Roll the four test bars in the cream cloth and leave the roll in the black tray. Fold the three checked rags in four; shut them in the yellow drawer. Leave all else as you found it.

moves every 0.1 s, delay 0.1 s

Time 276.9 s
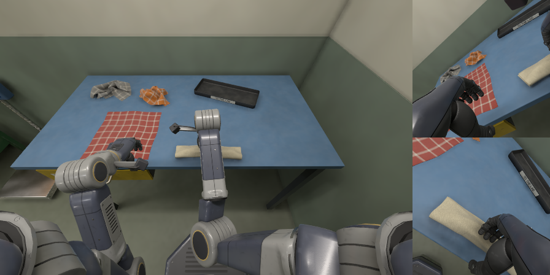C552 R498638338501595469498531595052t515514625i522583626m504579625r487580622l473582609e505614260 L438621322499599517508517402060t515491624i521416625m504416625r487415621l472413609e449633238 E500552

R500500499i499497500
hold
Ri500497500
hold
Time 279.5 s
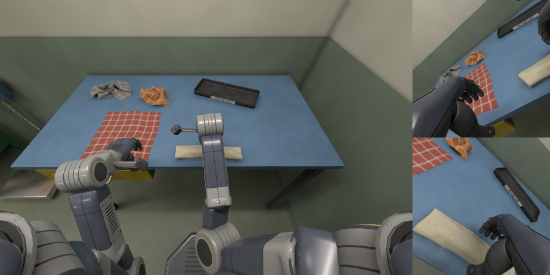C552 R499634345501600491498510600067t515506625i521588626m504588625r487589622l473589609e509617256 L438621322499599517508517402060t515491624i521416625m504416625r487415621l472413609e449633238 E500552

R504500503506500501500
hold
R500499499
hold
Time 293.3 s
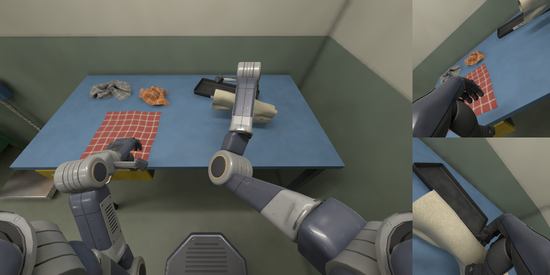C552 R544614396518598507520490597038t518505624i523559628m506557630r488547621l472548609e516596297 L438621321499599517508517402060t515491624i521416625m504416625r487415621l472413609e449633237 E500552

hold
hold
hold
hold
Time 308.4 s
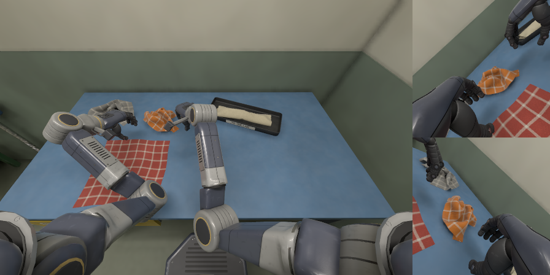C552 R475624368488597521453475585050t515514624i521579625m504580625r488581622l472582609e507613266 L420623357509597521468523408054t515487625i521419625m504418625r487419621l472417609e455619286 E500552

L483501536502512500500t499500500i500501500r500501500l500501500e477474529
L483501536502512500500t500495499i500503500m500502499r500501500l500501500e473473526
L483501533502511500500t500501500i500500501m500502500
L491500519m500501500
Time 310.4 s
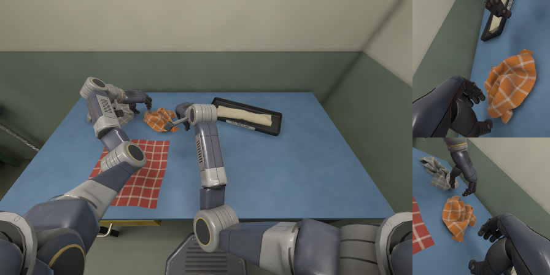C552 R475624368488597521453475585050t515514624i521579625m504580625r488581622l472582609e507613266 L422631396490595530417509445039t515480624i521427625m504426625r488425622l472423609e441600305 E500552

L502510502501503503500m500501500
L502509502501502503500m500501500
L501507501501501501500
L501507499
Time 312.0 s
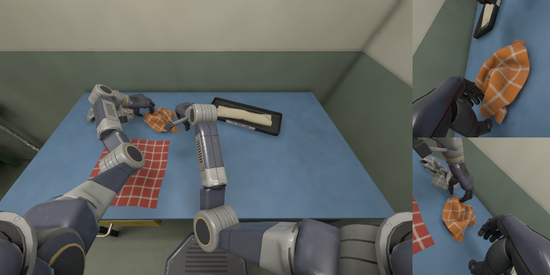C552 R475624368488597521453475585050t515514624i521579625m504580625r488581622l472582609e507613266 L422639398488594533415507449038t515479624i521427625m504427625r488426622l472424609e441600305 E500552

L501499498t500495500i500505500m500505500r500505500l500505500
L502500497m500509500r500509500
L502500497i500505500m500505500r500505500l500505500
L502499497t500496500i500505500m500505500r500505500l500505500
L501499497t500496500i500505500r500503500l500505500
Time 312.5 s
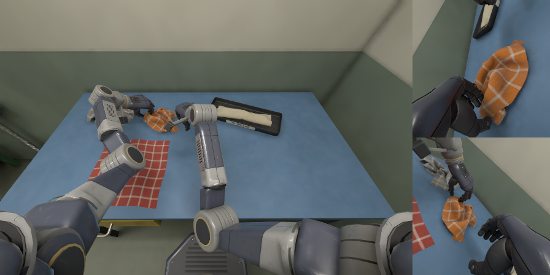C552 R475624368488597521453475585050t515514624i521579625m504580625r488581622l472582609e507613266 L423640398488594533415507449027t515475624i521432625m504434625r488433622l472430609e441601304 E500552

Lt500496500r500503500
Lt500496499i500503499r500506500l501506500
Lt501490497i500506498m500503499r500506500l501506500
Lt501485495i500509497m500505498r500505500
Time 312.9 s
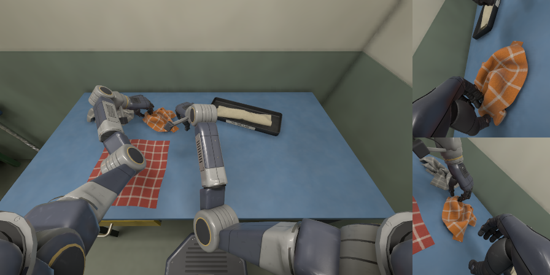C552 R475624368488597521453475585050t515514624i521579625m504580625r488581622l472582609e507613266 L423640397488594533415507449018t515469624i521437625m504436625r488438622l472436609e441602304 E500552

Lt501487496
L502499498m500503499l500501500
Lr500501500l500501500
Lt501495499i499504500m500502500r500502500l500502500
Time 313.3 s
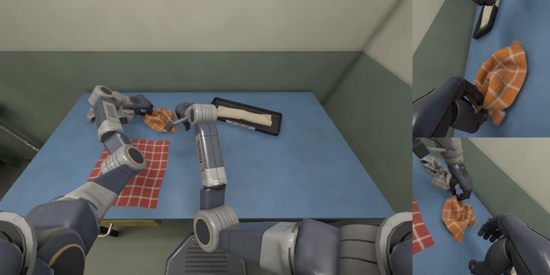C552 R475624368488597521453475585050t515514624i521579625m504580625r488581622l472582609e507613266 L423640397488594533415507449001t516458621i521443623m504441623r488442622l473440609e441602304 E500552

hold
Lt501494498i500505499m500502500r500502500l500502500
Lt501493498i500506498m500503500r500503500l500503500
hold
Lm500503499
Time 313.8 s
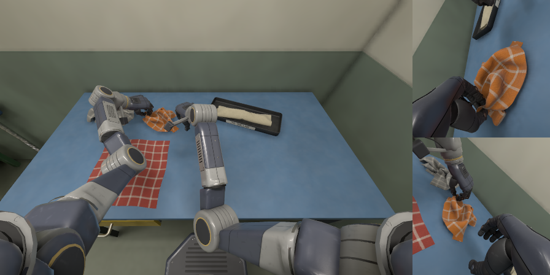C552 R475624368488597521453475585050t515514624i521579625m504580625r488581622l472582609e507613266 L423640397488594533415507449000t516458621i521444624m504443624r488445622l473443609e441602304 E500552

Lt501492497i499507498m500503499r500501500l500501500
Ll500501500
L501497499r500501500
L502490498t501491497i500508498l500501500
L503483497m500503500r500501500
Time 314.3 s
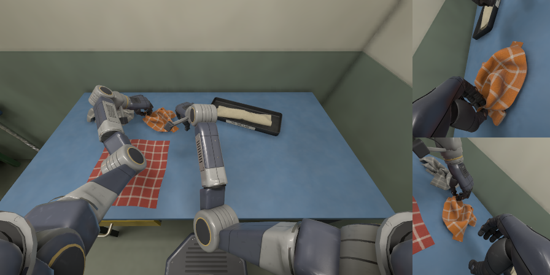C552 R475624368488597521453476585050t515514624i521579625m504580625r488581622l472582609e507613266 L423639397488594533415507448000t515458622i520444625m504444624r488447622l472445609e441602304 E500552

L503480497i500508497m500503499l500501500
L502480498t501489496i500508497m500504499r500502500l500501500
L502480498l500501500
L503481497l500501500
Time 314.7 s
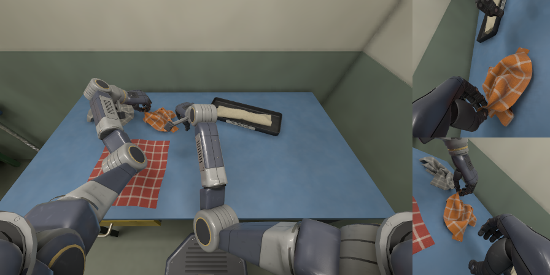C552 R475624368488597521453475585050t515514624i521579625m504580625r488581622l472582609e507613266 L423631396488594533415507448000t516459622i521444625m504445624r488448622l472446609e442601305 E500552

L502488498i499509497
hold
L501499499
Lm501504499l500501500
R502499498 L502497498t501488496
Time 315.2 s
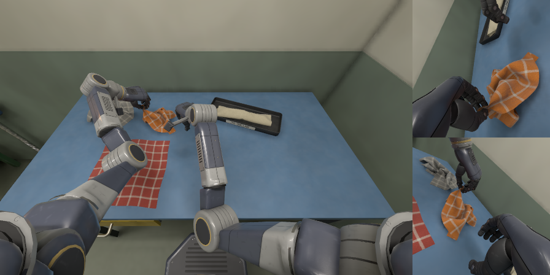C552 R475624368488597521453475585050t515514624i521579625m504580625r488581622l472582609e507613266 L424627396488594533415507449000t516459622i521444625m504445625r488449622l472447609e442600305 E500552

R509497496501499501500 L504487497500498499500e505496503
R517495493503498501500 L506477496500497497500r500501500
R521494492503498502500 L507472495500496496500i499510496m500504498l500501500
R520494492503498502500 L508472495500496496500t501488495
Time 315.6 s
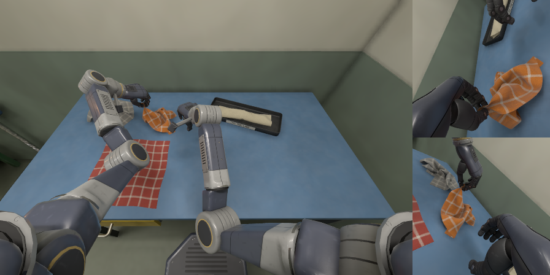C552 R479623366487596523452473584050t515514624i521579625m504580625r488581622l472582609e509615265 L425622395490594532416509447000t516459623i521444625m505446625r488449622l472448609e444599306 E500552

R519494493503498502500 L508473495500496497500
R517495493503498502500 L507473495500495497500
R517495493503499502500 L508473494500495496500
R517495493503499502500 L509473494500496496500
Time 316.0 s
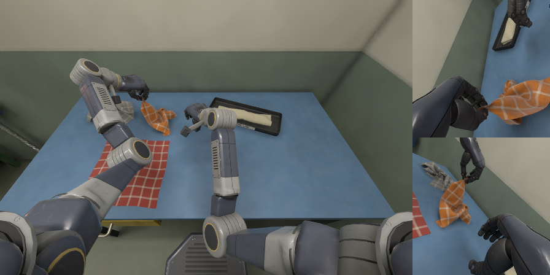C552 R487621364483595527450468581050t515514624i521579625m504580625r488581622l472582609e513619263 L428610394492594532421514441000t515459623i520444625m504446625r488450622l472449609e447597307 E500552

R515495493503498502500 L509473494500496496500
R514496494503498502500 L509473494500496496500
R513497495503498502500 L509473493500496496500
R511496495503498502500e505503497 L509473493500496496500e509490505
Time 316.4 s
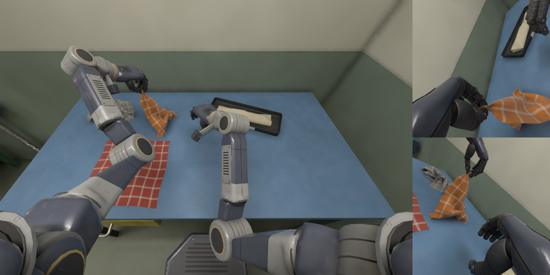C552 R493619361480593531450463578050t515514624i521579625m504580625r488581622l472582609e518622261 L432599391496595532426519436000t515459623i520444625m504446625r488450622l472449609e449595309 E500552

R510496494503498502500e504503497 L509474493501496496500
R509497494503498502500e505504497 L510474492502495496500
R510497495503498502500 L510474492503494496500
R509497496503498502500 L511474492503495495500
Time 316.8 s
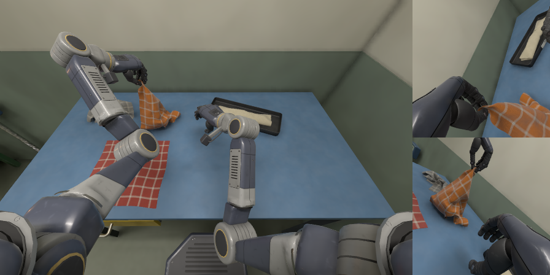C552 R497618360476590535448457574050t515514624i521579625m504580625r488581622l472582609e520624259 L435587389500594533432524431000t515459623i520444625m504446625r488450622l472449609e453591310 E500552

R509497496502498502500 L510474491502495495500
R509497496502498502500 L511474491502494495500
R509497495502498502500 L511474491503494495500
R508498495502498502500 L512474490503495495500
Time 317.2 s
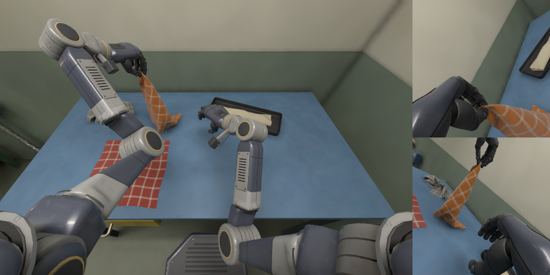C552 R501616358472588538448453571050t515514624i521579625m504580625r488581622l472582609e523625258 L440576386504593537440532427000t515458623i520444625m504446625r488450622l472449609e457589311 E500552

R507498496503498502500 L512474490503495495500
R506497496503498502500 L512474490503495495500
R506498496502498502500 L512475490503495495500
R506498496502498502500 L512475489502494495500e514490501
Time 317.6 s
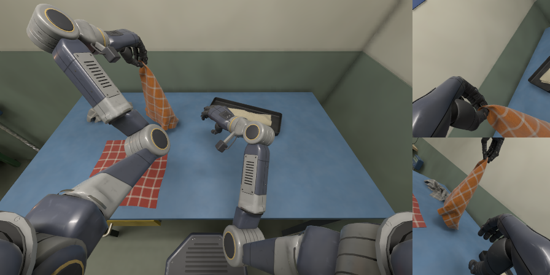C552 R503615357468586540447449567050t515514624i521579625m504580625r488581622l472582609e526627257 L445564382508590542449540424000t515458623i520444625m504446625r488450622l472449609e461587311 E500552

R505498497503498502500 L512474489502494495500
R504499497503498502500 L513474489503495495500
R503499497502498502500 L513475488503495496500
R502499497502498502500 L512477489503495496500
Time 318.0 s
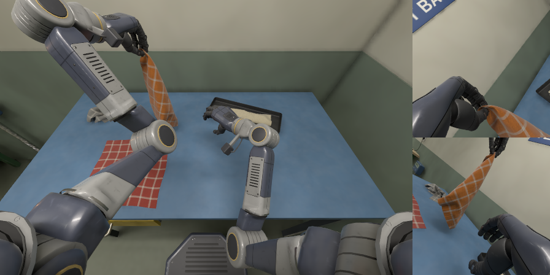C552 R505615356464583542446445564050t515514624i521579625m504580625r488581622l472582609e528628256 L451553378511588546459547422000t515458623i520444625m504446625r488450622l472449609e467582312 E500552

R501499498 L508485493502497497500
hold
hold
hold
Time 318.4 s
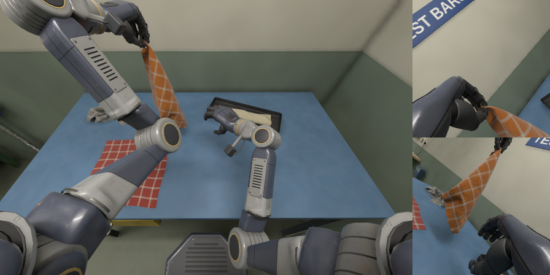C552 R506614356462582543446443562050t515514624i521579625m504580625r488581622l472582609e529628256 L454547375513586549465550421000t515458623i520444625m504446625r488450622l472449609e469580312 E500552

hold
hold
L500500498
hold
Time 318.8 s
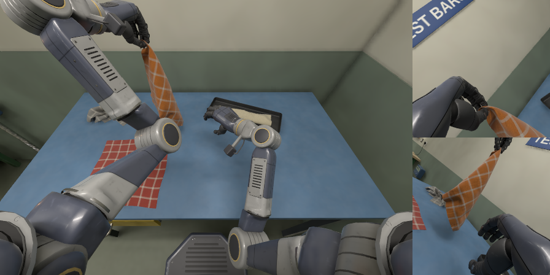C552 R506614356462582543446443562050t515514624i521579625m504580625r488581622l472582609e529628256 L454547375513586549465550421000t515458623i520444625m504446625r488450622l472449609e470580312 E500552

hold
hold
hold
hold
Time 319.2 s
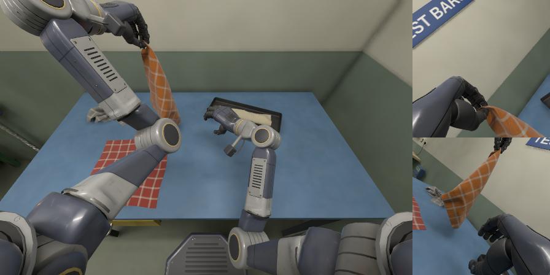C552 R506614356462582543446443562050t515514624i521579625m504580625r488581622l472582609e529628256 L454547375513586549465550421000t515458623i520444625m504446625r488450622l472449609e470581312 E500552

hold
hold
hold
hold
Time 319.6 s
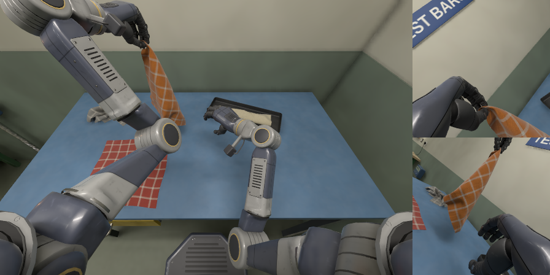C552 R506614356462582543446443562050t515514624i521579625m504580625r488581622l472582609e529628256 L454547375513586549465550421000t515458623i520444625m504446625r488450622l472449609e470581312 E500552

hold
hold
hold
hold
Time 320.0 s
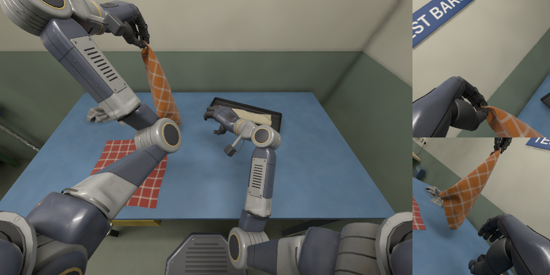C552 R506614356462582543446443562050t515514624i521579625m504580625r488581622l472582609e529628256 L454547375513586549465550421000t515458623i520444625m504446625r488450622l472449609e470581312 E500552

hold
hold
hold
hold
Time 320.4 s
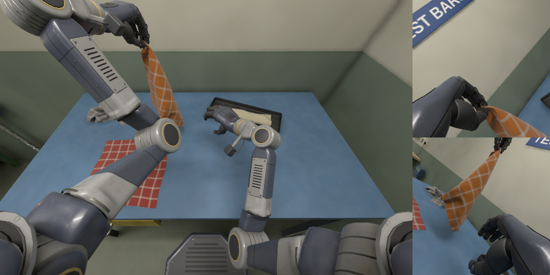C552 R506614356462582543446443562050t515514624i521579625m504580625r488581622l472582609e529628256 L454547375513586549465550421000t515458623i520444625m504446625r488450622l472449609e470581312 E500552

hold
hold
hold
hold
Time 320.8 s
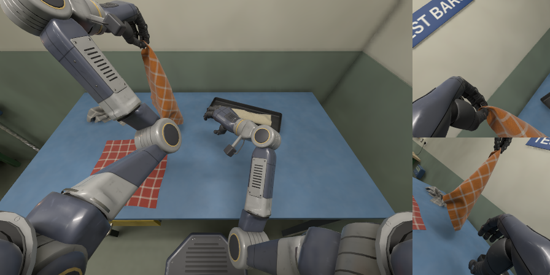C552 R506614356462582543446443562050t515514624i521579625m504580625r488581622l472582609e529628256 L454547375513586549465550421000t515458623i520444625m504446625r488450622l472449609e470581312 E500552

hold
hold
hold
hold
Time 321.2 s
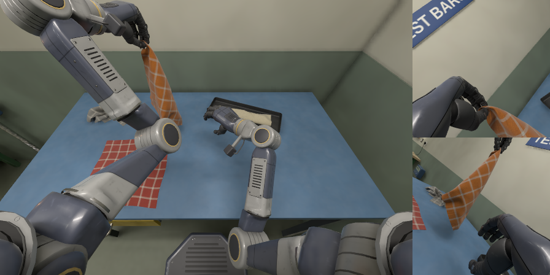C552 R506614356462582543446443562050t515514624i521579625m504580625r488581622l472582609e529628256 L454547375513586549465550421000t515458623i520444625m504446625r488450622l472449609e470581312 E500552

hold
hold
hold
hold
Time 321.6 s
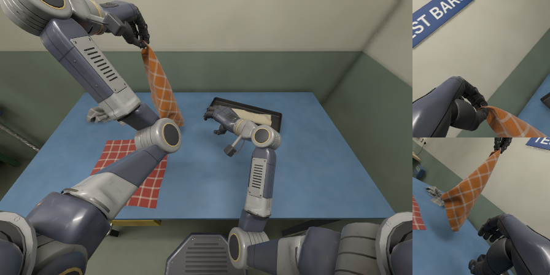C552 R506614356462582543446443562050t515514624i521579625m504580625r488581622l472582609e529628256 L454547375513586549465550421000t515458623i520444625m504446625r488450622l472449609e470581312 E500552

hold
hold
hold
hold
